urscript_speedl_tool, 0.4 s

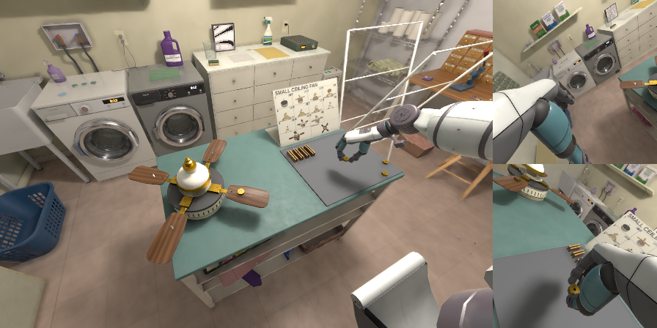R 449 576 597, 1 100 1, -85 0 53, 17, tips 22 39 153, 34 77 155, 9 75 155. L -592 127 59, 0 100 0, 42 0 -91, 119, tips 21 14 152, 30 -130 154, 6 -130 154. Base. Head -25 46. Camera 685, 0 72 69, 100 0 0

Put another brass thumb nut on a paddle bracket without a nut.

speedl(in_tool([0.133, 0.267, -0.037, 0.00, -0.02, -0.53]), a=5) # right
rq_move(250) # right
set_thumb([0.000, 0.000, 0.000]) # right
set_index([0.000, 0.000, 0.000]) # right
set_middle([0.000, 0.000, 0.000]) # right
speedl(in_tool([0.000, 0.000, 0.000, 0.00, 0.00, 0.00]), a=5) # left
rq_move(0) # left
set_thumb([0.000, 0.000, 0.000]) # left
set_index([0.000, 0.000, 0.000]) # left
set_middle([0.000, 0.000, 0.000]) # left
set_base([0.000, 0.000, 0.000])
set_head([0.00, 0.00])
